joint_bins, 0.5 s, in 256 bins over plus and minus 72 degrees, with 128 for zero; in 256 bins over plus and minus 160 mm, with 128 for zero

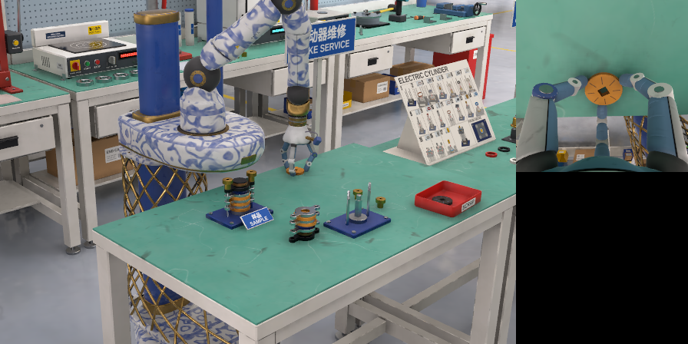R joints -38 41 25 136 -72 17 -111, 206 266 15, 0 0 -100, -52 -86 0, 56, tips 0 -33 147, 32 19 147, -32 19 147. Torso joints 579. Base. Camera 1769 -1375 848, -68 64 -35, 68 73 1

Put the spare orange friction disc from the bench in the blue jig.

134 125 134 129 135 132 121 68 128 135 125 119 123 125 136 124 125 128 128 128 128
